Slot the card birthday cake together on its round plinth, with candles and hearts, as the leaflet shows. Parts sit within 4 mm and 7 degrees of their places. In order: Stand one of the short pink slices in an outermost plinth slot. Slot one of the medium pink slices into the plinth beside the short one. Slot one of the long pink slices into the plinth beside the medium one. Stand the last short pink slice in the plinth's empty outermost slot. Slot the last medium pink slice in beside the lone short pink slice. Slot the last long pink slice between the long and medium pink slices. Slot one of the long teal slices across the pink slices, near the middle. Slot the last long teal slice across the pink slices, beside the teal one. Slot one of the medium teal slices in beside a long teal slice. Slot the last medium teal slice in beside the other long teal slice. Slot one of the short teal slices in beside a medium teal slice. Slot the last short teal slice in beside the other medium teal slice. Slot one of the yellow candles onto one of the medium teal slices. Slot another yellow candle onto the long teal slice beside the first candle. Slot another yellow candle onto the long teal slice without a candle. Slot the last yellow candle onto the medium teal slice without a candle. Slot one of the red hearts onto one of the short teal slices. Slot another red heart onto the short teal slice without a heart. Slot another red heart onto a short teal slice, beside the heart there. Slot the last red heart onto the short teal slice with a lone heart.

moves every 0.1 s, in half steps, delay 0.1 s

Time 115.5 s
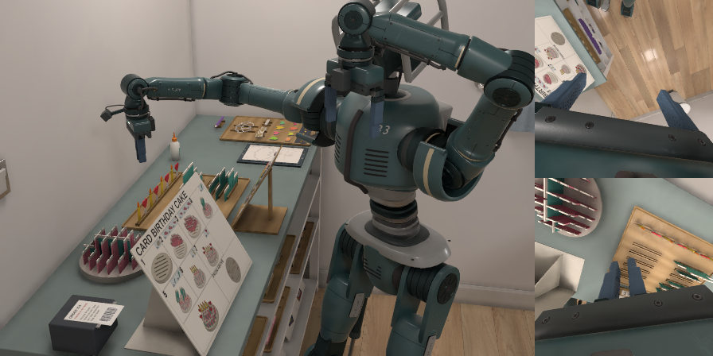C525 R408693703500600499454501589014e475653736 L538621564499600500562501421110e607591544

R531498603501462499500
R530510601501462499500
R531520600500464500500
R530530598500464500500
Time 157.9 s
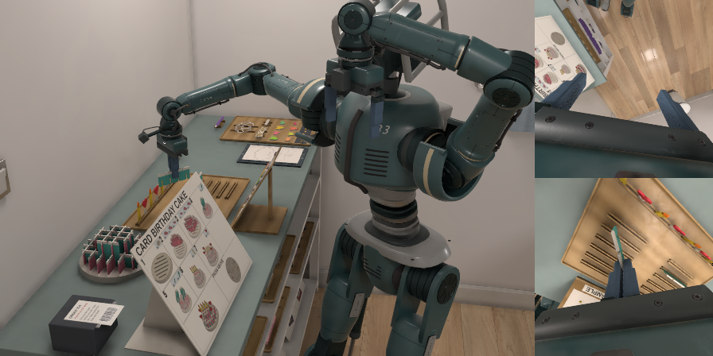C525 R424719720500600500444500583002e492651749 L538621564499600500562500421110e607591544

R453500415500538500500
R453500415500538500500
R453502415501538501500
R453502415501538501500
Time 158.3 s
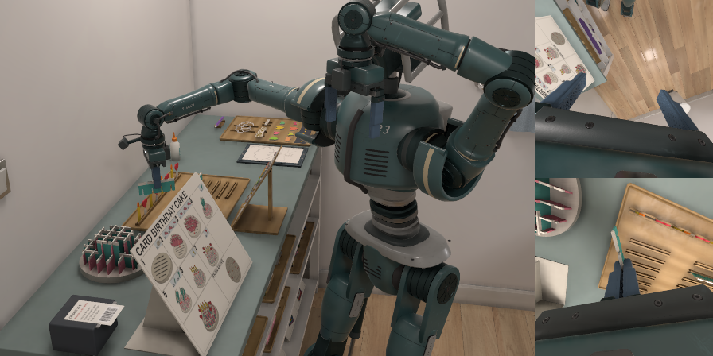C525 R413718701501600499470501595002e478653739 L538621564499600500562500421110e607591544

R453500415499540501500e442508433
R451500417499540501500e445502428
R453500418499538501500
R458508427501534501500
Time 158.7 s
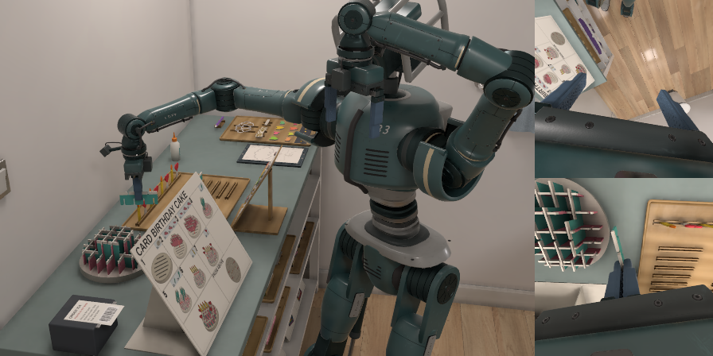C525 R403719683501600499499501600002e465655724 L538621564499600500562500421110e607591544

R466518438501528501500
R480532464500516500500
R492542486499506501500
R497534497
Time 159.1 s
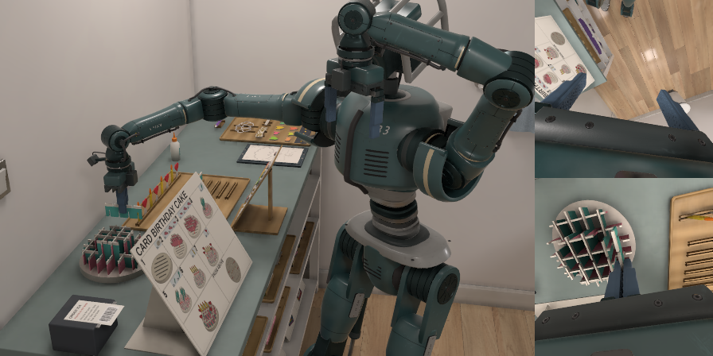C525 R396722670501600500519500598002e458657711 L538621564499600500562501421110e607592544

R500518500
R500510500
R500510500
hold
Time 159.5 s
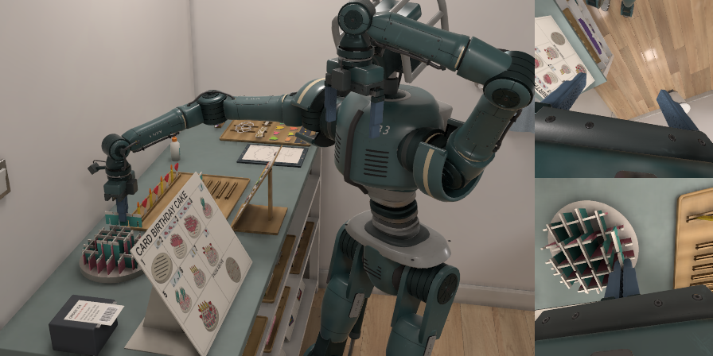C525 R396728669500600499520501598002e458659710 L538621564499600500562500421110e607592544

hold
hold
R500510503501500499500
R501520504
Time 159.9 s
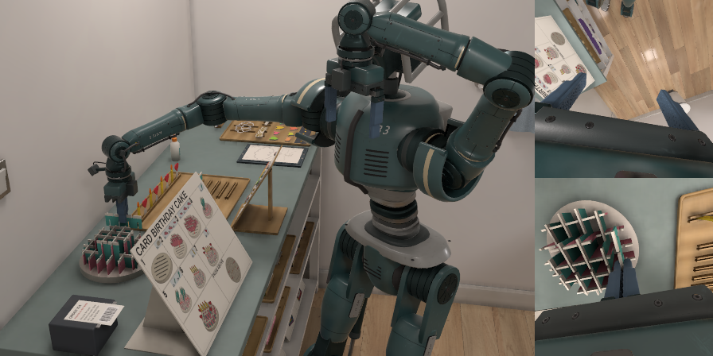C525 R396729670500600499520501598002e458660709 L538621564499600500562501421110e607592544

R500522503
R500520503
R500518500
R500518500
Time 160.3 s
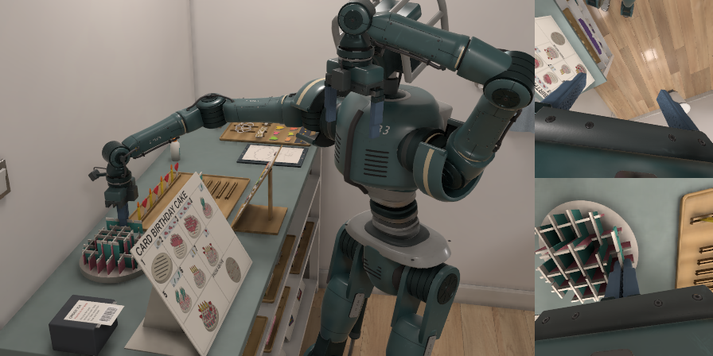C525 R396734670501600500520500598002e458662709 L538621564499600500562500421110e607592544

R500522500
R500526500
R500528500
R500528500
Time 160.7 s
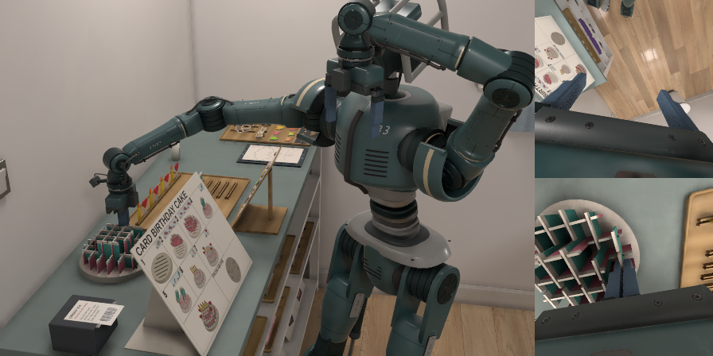C525 R396738670501600500520500598002e458663708 L538621564499600500562500421110e607592544

R500524500
R500518500
R500514500
R500510500
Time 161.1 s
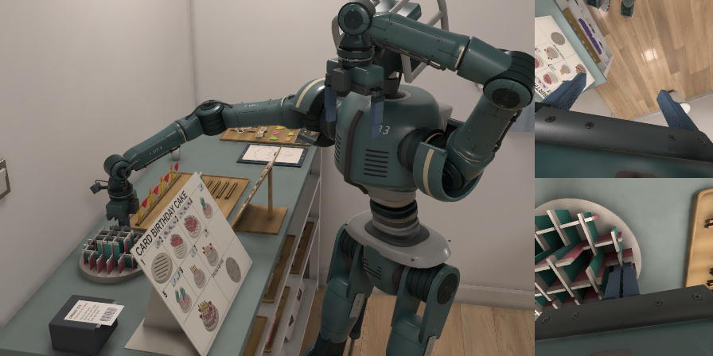C525 R396744670501600500520500598002e458666706 L538621564499600500562500421110e607592544

hold
hold
hold
R500500500
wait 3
R499500501500500500511
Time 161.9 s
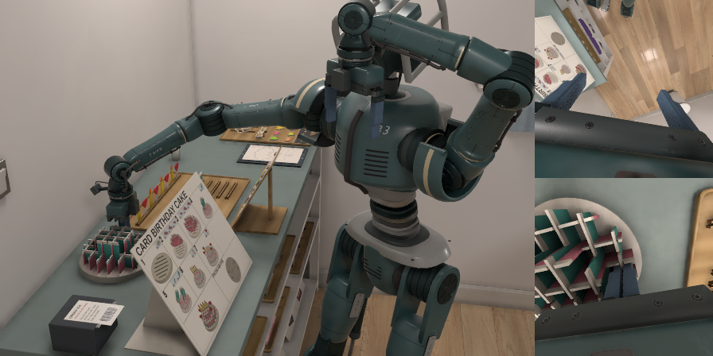C525 R396744670501600500520500598002e458666706 L538621564499600500562501421110e607592544

hold
hold
hold
R500492500
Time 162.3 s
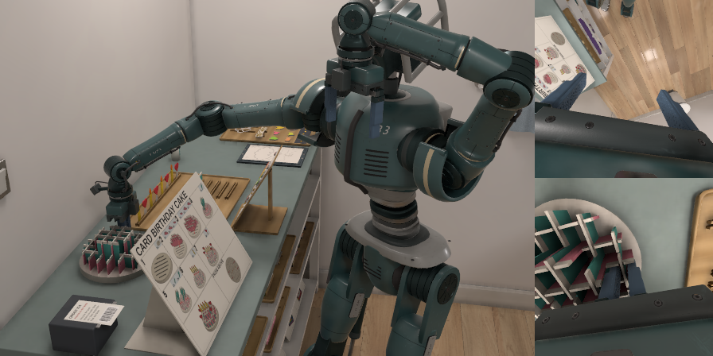C525 R396744670501600500520500598013e458666706 L538621564499600500562501421110e607592544

R501470499
R501444501
R503416503
R505408514500496500500
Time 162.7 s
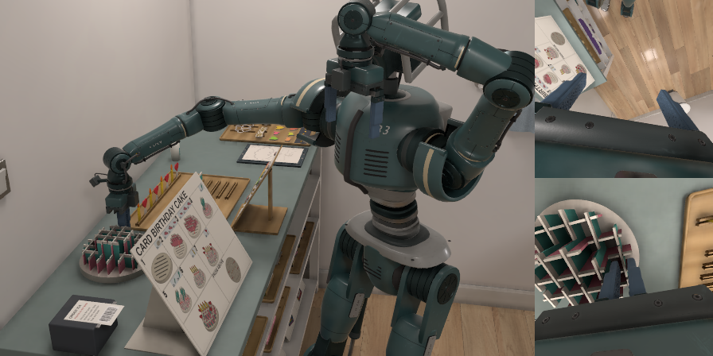C525 R396732670500600500520500598013e458661709 L538621564499600500562500421110e607592544

R516426537500484500500
R525452561500472500500
R532470577499464499500
R535478586500460497500
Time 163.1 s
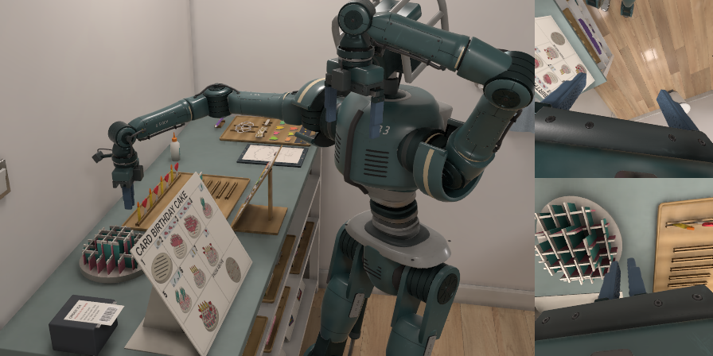C525 R400721680500600500505500600013e462657718 L538621564499600500562500421110e607592544

R536482587500460497500
R535484586500462500500
R536486587500462500500
R534488589500462500500
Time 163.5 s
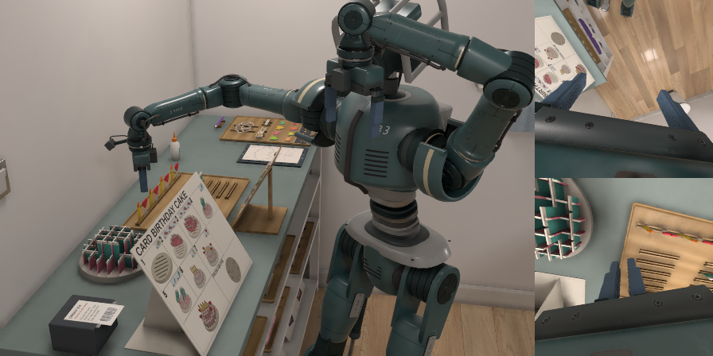C525 R408716701500600500472500596013e475654736 L538621564499600500562501421110e607592544

R536490587500462497500
R536494587500460497500
R536498587500460500500
R534500589500462500500
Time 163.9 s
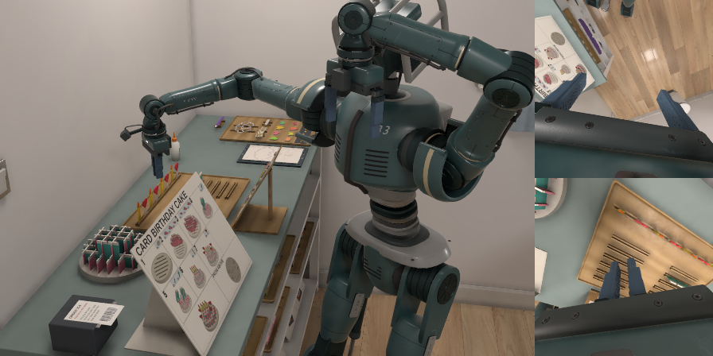C525 R415715718500600500449500586013e483652744 L538621564499600500562501421110e607592544

R534504589500462500500e550496532
R536508587500462500500e550500530
R536510587500460500500e546502525
R536512590501460499500
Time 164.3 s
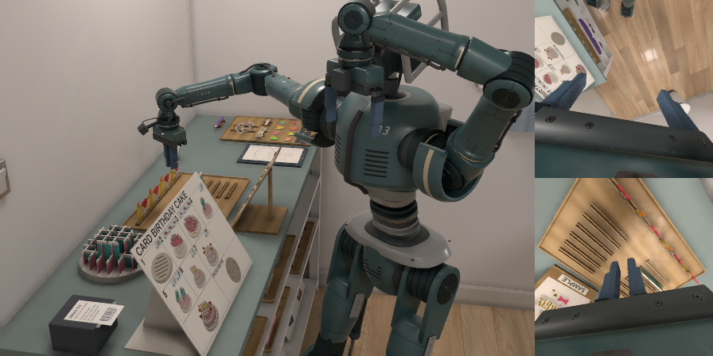C525 R422716737500600500426500568013e495651751 L538621564499600500562501421110e607592544

R536514587501462499500
R536516587500462500500
R536518587500460500500
R533520584500462500500
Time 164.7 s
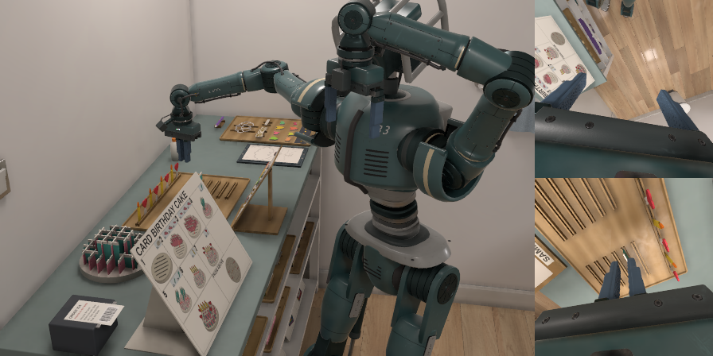C525 R430719756500600500410500544013e503650755 L538621564499600500562501421110e607592544

R529524571500466500500
R523532556501474499500e511510503
R513542531501486499500
R505544514
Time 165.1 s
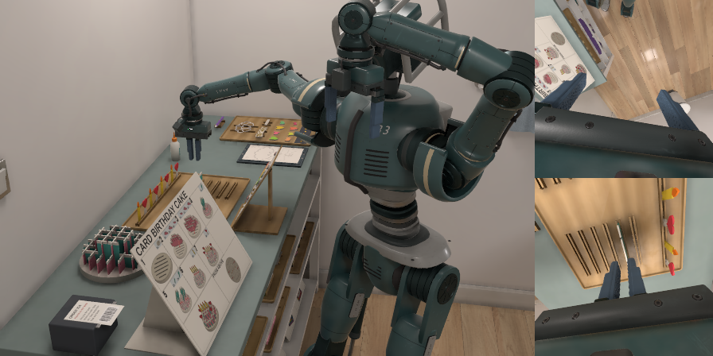C525 R436726770500600500403500523013e507651756 L538621564499600500562501421110e607592544

R501532504
R499516499
hold
hold
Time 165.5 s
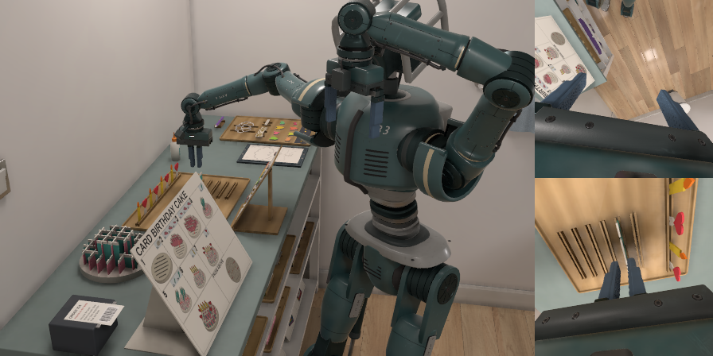C525 R436732771500600500402500522013e505652756 L538621564499600500562501421110e607592544

hold
R500512500499500501500
R500524500
R500540500
R500552500
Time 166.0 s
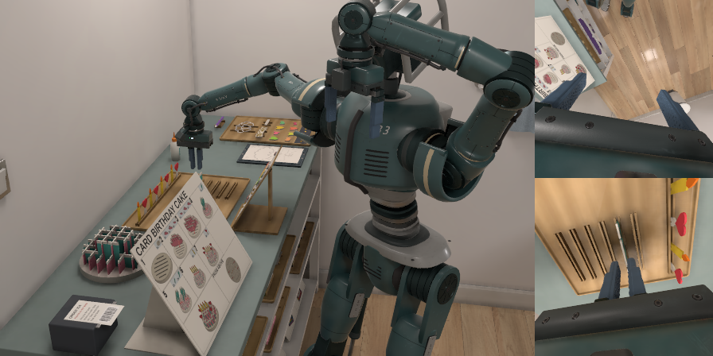C525 R436734771500600500403500522013e505653755 L538621564499600500562501421110e607592544

R500554500
R500548500
R499534499e489516494
R500520500e497512497
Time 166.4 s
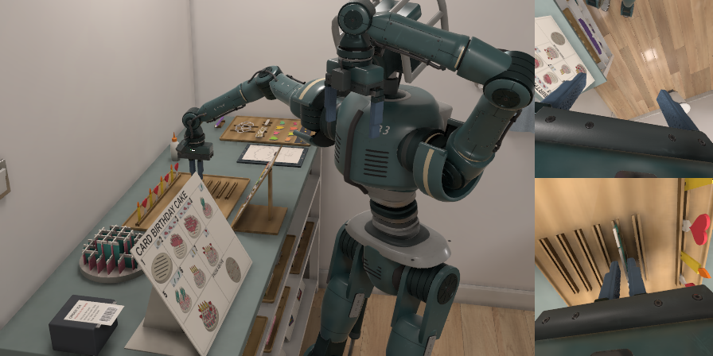C525 R436745771500600500403500522013e500655753 L538621564499600500562501421110e607592544

Re499500499
hold
hold
R500500500500500500487
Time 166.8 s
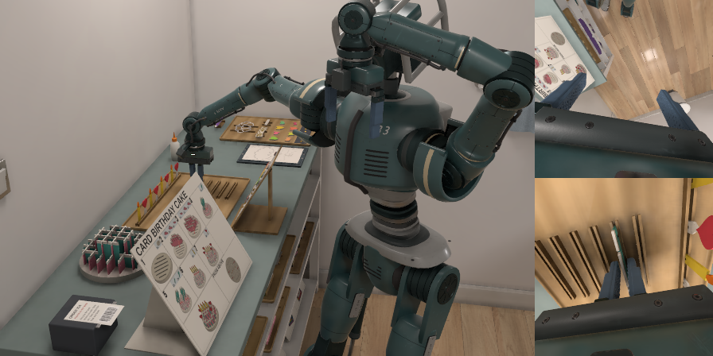C525 R436748771499600500402499522013e499656753 L538621564499600500562501421110e607592544

hold
hold
hold
hold
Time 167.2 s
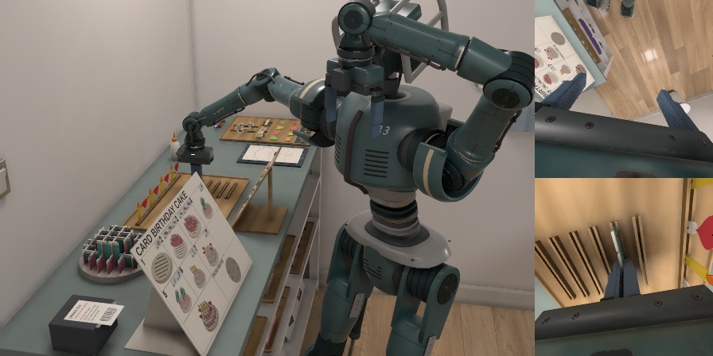C525 R436748771499600500402499522003e499656753 L538621564499600500562501421110e607592544

hold
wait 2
R500484500
R500464500
R500438500
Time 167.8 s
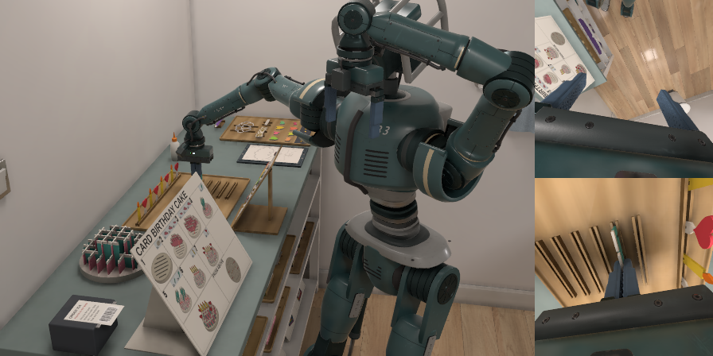C525 R435745771499600500402499522002e500655753 L538621564499600500562500421110e607592544

R500420497e532486514
R499404496e534486512
R496400490500502500500
R492426477500514500500
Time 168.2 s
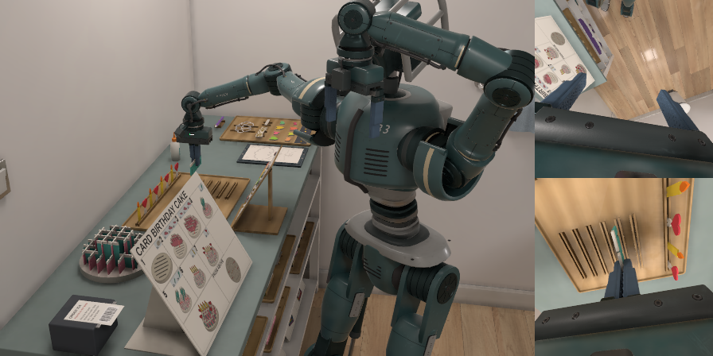C525 R435724770499600500403499523002e508651756 L538621564499600500562500421110e607591544

R487460466499526499500
R481482454499534499500
R480494450500538500500
R480498447500538500500
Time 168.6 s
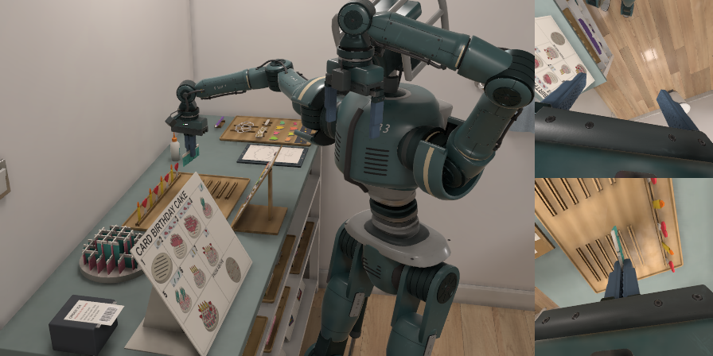C525 R432719762500600500409500541002e507649756 L538621564499600500562500421110e607591544

R479500446499538501500
R480500444499538501500e483506494
R480500447500538500500e479508492
R480500447500538500500e475506491
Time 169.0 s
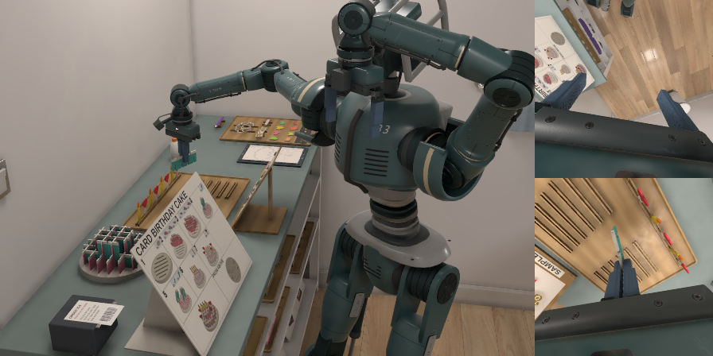C525 R428719751499600500424500565002e503649755 L538621564499600500562501421110e607591544

R480500447500538500500e478504491
R482500446500538500500
R482500446500540500500
R479502446500540500500
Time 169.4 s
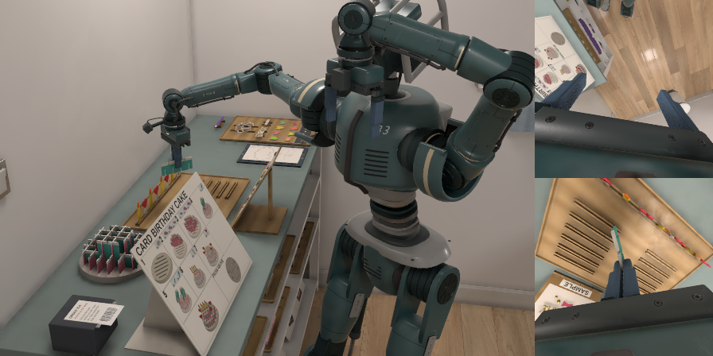C525 R424718739500600500446500584002e498650753 L538621564499600500562500421110e607592544

R479500446499538501500
R480500447499538501500
R480500447500538500500
R480500447499538499500
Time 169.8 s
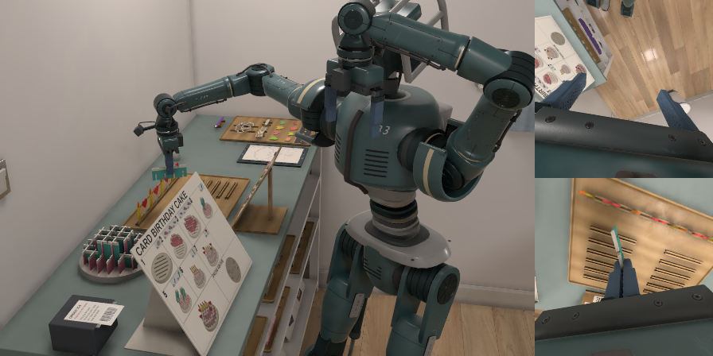C525 R420719727499600499473500596002e492651750 L538621564499600500562500421110e607592544

R479500446500538500500
R480500447500538500500
R480500447500538500500
R480500447500540500500
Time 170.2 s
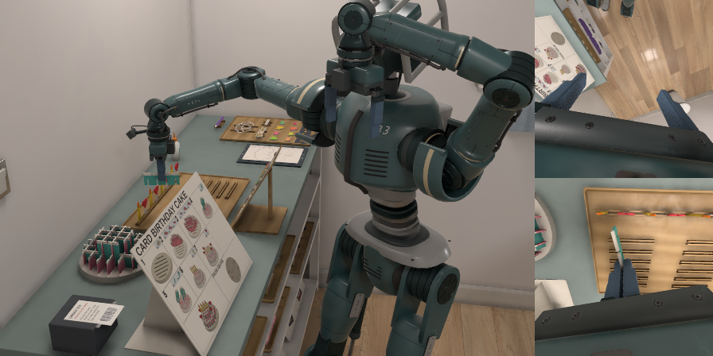C525 R416719716500600499501501600002e486652745 L538621564499600500562500421110e607592544

R480500444500538500500
R480500444500538500500
R480500447500538500500
R480500450499538501500
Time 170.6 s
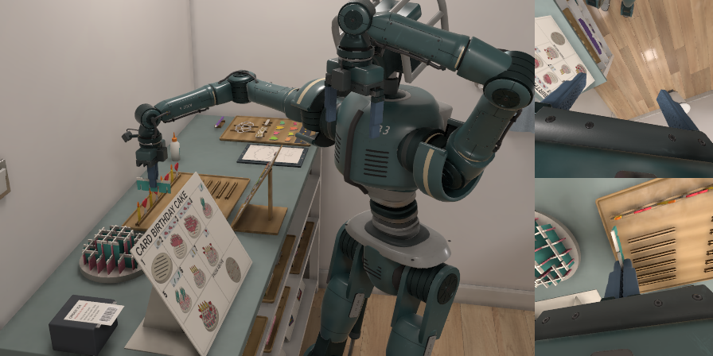C525 R411719702500600499533501594002e477654738 L538621564499600500562500421110e607592544

R483500453499534501500
R487500463500526500500
R491500476500518500500
R495500489
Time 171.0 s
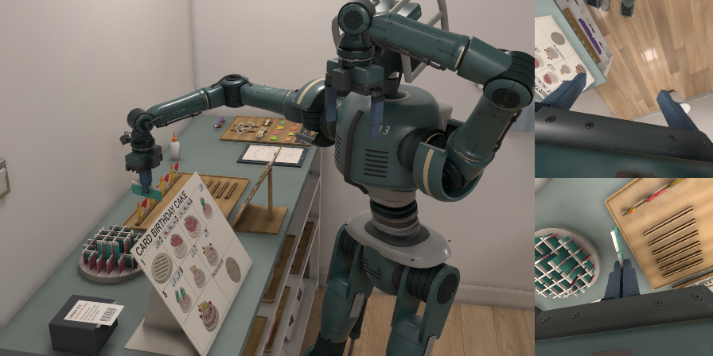C525 R408719694500600499551501586002e472655734 L538621564499600500562500421110e607592544

R499500496500502500500
hold
hold
B500500501
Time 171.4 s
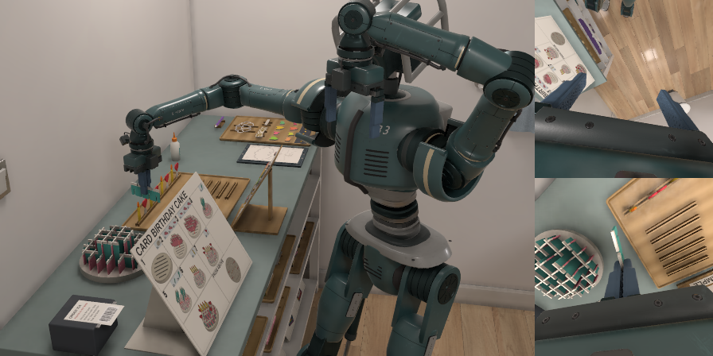C525 R408719694500600499552501585002e472655733 L538621564499600500562500421110e607592544

B500500509
B499499524
B498498542
B497498556
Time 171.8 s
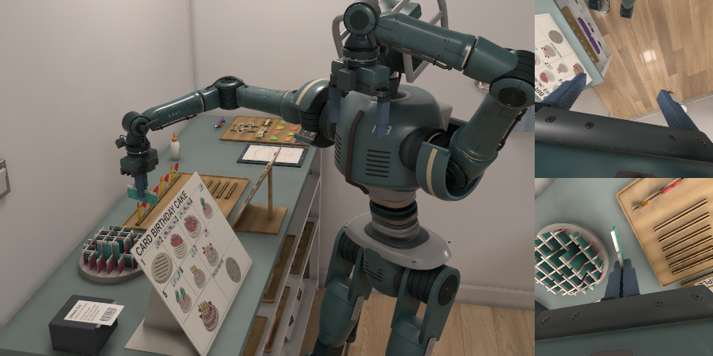C525 R405719683500600499546501589002e467655727 L544621563499600500567500426110e613592547

B496498564
B496498566
B497498563
B497498556
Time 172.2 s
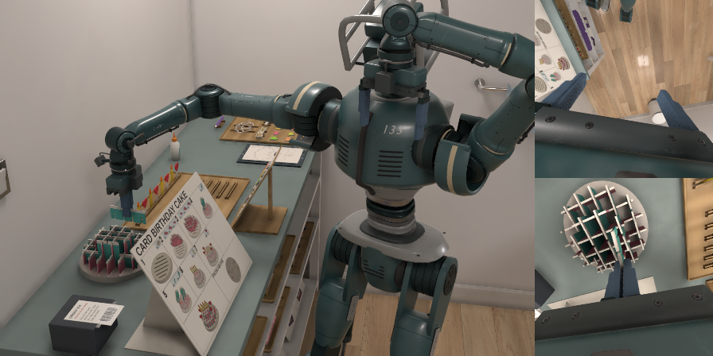C525 R401718651500600499528501596002e453655706 L561621560499600500580501440110e632592558

B498498544
B499499528
B500500511
hold
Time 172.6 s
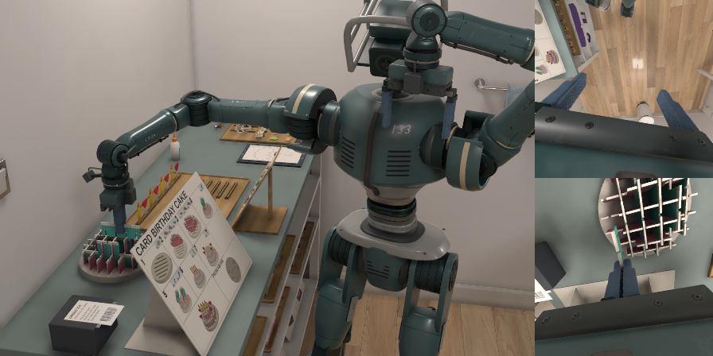C525 R402718636500600499519501598002e449655695 L569621559499600499585501448110e640592564

hold
hold
hold
R496500500
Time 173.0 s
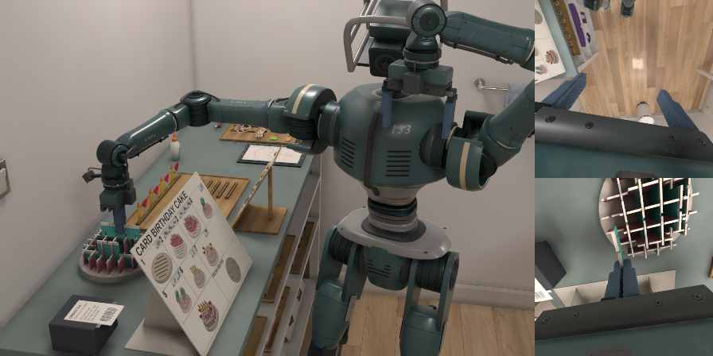C525 R402719636500600499520501598002e449655695 L569621559499600499585500447110e640592564

R478500499
R458502499
R443516499
R440530498
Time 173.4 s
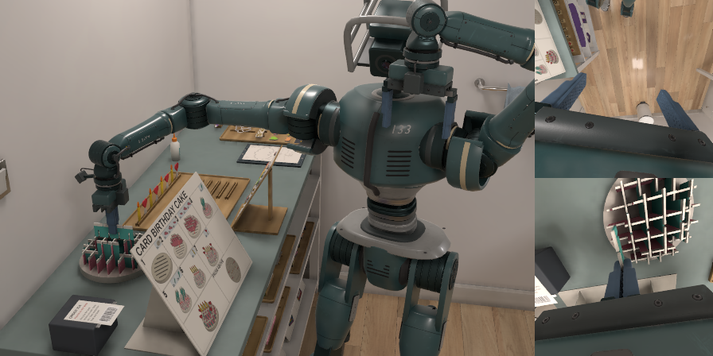C525 R395719636501600499520501598002e447655692 L569621559499600499585501447110e640592564

R462536497
R487534499
R498524501
R500514500
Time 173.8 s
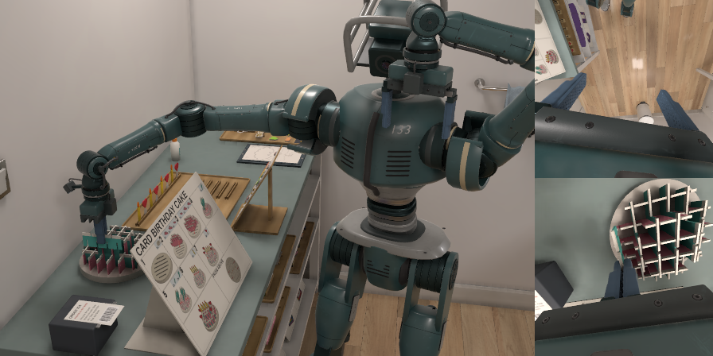C525 R389726636500600499520501598002e445658684 L569621559499600499585500447110e640592564

R500510500
R500510500
R500506500
hold
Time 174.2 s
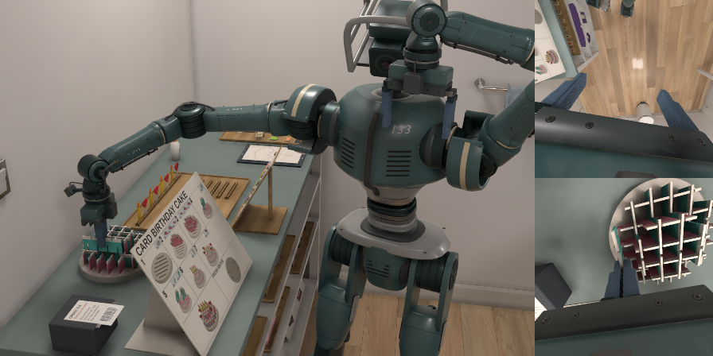C525 R389728635500600499520501598002e445659684 L569621559499600499585500448110e640592564

hold
R501510502
R501520502
R501524502
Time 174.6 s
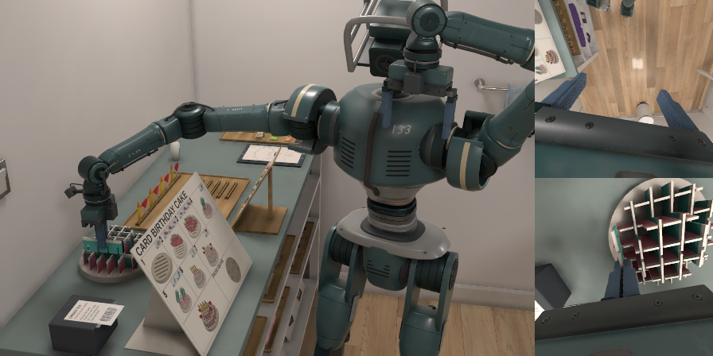C525 R389730636500600499520501598002e445659684 L569621559499600499585501448110e640592564

R501520502502500499500
R500518500
R499518498
R500522500
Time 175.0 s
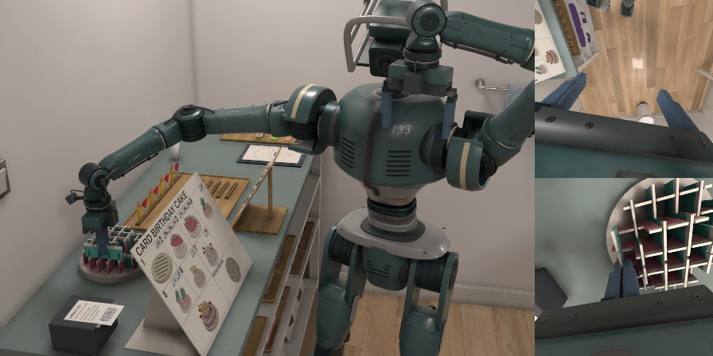C525 R389734636501600500520500598002e445661682 L569621559499600499585501448110e640592564

R501526502
R500528500
R500528500
R498524501
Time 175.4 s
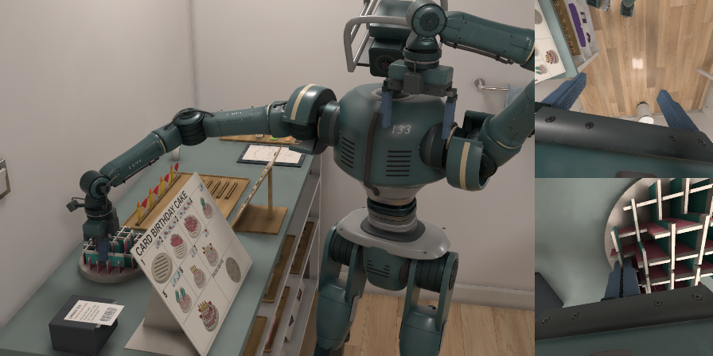C525 R389741636501600499520500598002e445663680 L569621559499600499585501448110e640592564

R498518501
R500514500
R500510500
R500506500
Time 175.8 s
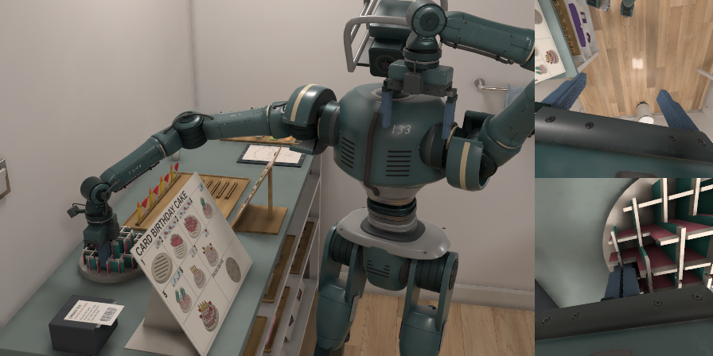C525 R389744636501600499520500598002e445664679 L569621559499600499585501447110e640592564

hold
hold
R500500500
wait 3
R498502501500500500511
hold
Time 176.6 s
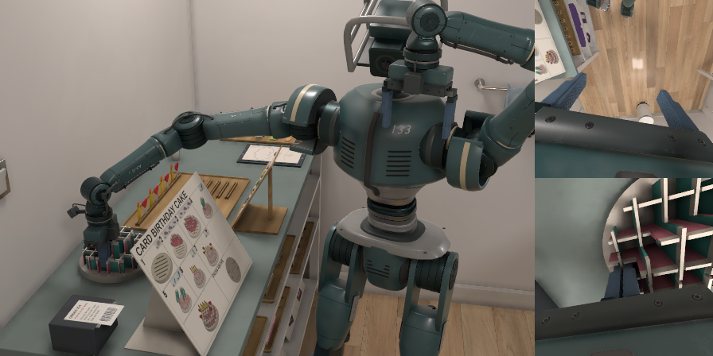C525 R389744636501600499520500598002e445665679 L569621559499600499585501448110e640592564

hold
hold
R502498499
R502480499
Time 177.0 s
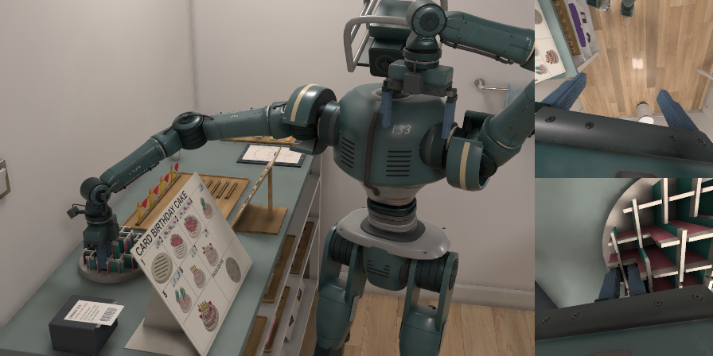C525 R389744636501600499520500598013e445665679 L569621559499600499585501448110e640592564

R500456500
R501426502
R502406506
R504416520500490500500
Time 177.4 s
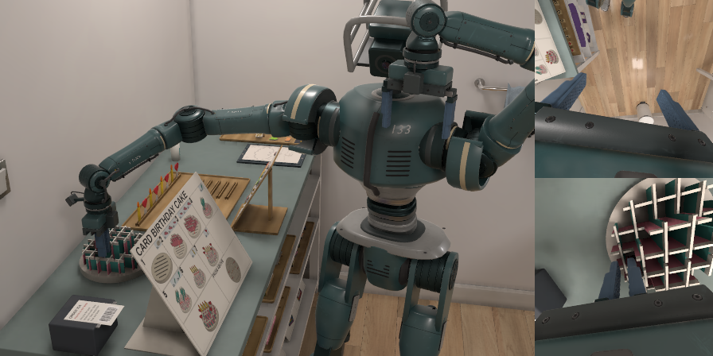C525 R389730636500600499520501598013e446660684 L569621559499600499585500448110e640592564

R505442537500478500500
R505466552500468500500
R507480560499462498500
R508486564499460498500
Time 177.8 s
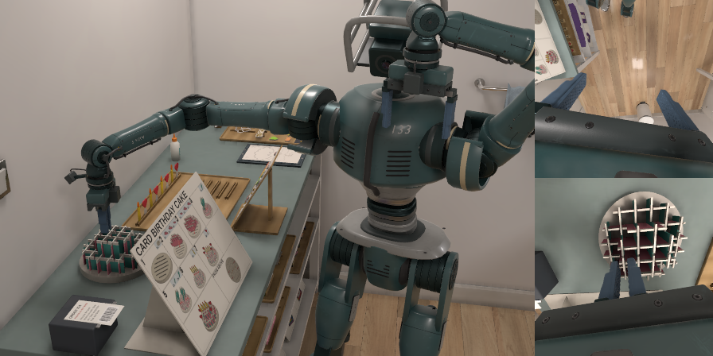C525 R390721645500600499502501600013e447656692 L569621559499600500585500447110e640592564

R510488563502462499500
R510488563502462499500
R509490566500462500500
R509492566500462500500
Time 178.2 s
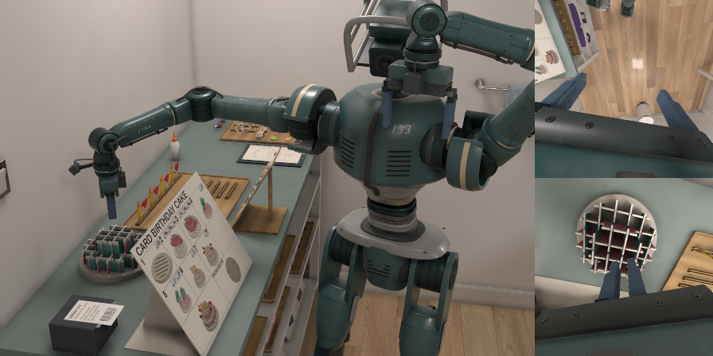C525 R392718659500600500473500596013e451654702 L569621559499600500585501448110e640592564

R509494566500460500500
R508496564499460498500
R508498564499462498500
R508502564500462500500
